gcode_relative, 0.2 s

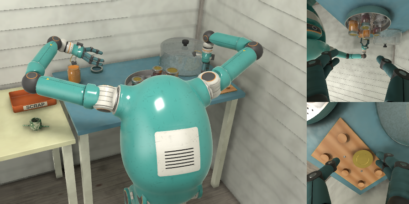R 501 -396 75, 1 0 -100, 86 -52 0, 88, tips 0 -53 145, 12 51 146, -12 52 147. L 466 213 248, -10 -93 -35, 99 -11 0, 91, tips 0 55 145, 12 -54 147, -12 -54 146. Base. Camera -1161 400 1058, 80 -24 -55, -25 -97 5

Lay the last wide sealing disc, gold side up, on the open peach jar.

T1 G91 G1 X-0.5 Y-4.5 Z-2.2 A0.0 B0.0 C0.0 S80.2
T1 M100 (thumb) 0.0 5.8 0.5
T1 M100 (index) 0.0 -3.9 0.5
T1 M100 (middle) 0.0 -2.9 -0.5
T2 G91 G1 X0.0 Y0.0 Z0.0 A0.0 B0.0 C0.0 S91.6
